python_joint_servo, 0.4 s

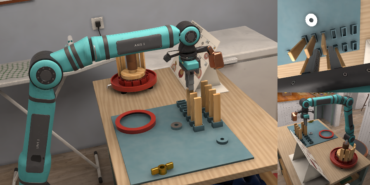R joints -6 12 78 0 90 0, 774 79 172, 0 1 -100, -10 99 1, 24. Base. Camera 486 -1265 820, 5 90 -43, 99 -11 -11
arm.servo_j([-0.108, 0.205, 1.364, 0.008, 1.568, 0.005])
arm.gripper.move(0.024)
base.move(0.000, 0.000, 0.000)

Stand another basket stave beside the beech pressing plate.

arm.servo_j([-0.110, 0.200, 1.431, 0.008, 1.507, 0.006])
